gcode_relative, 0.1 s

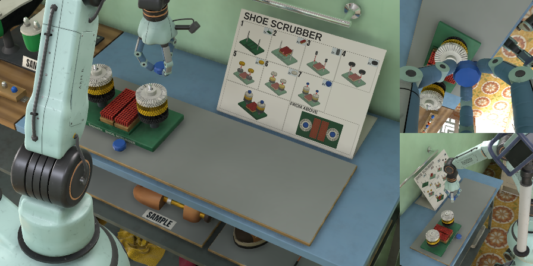R 433 175 272, 1 0 -100, -99 -16 -1, 32, tips 0 -23 146, 21 12 146, -22 13 146. Base. Camera -464 -836 1274, 52 52 -68, 68 -73 -4

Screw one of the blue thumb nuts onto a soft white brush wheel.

G91 G1 X1.6 Y14.0 Z-7.4 A0.2 B0.2 C1.0 S16.6
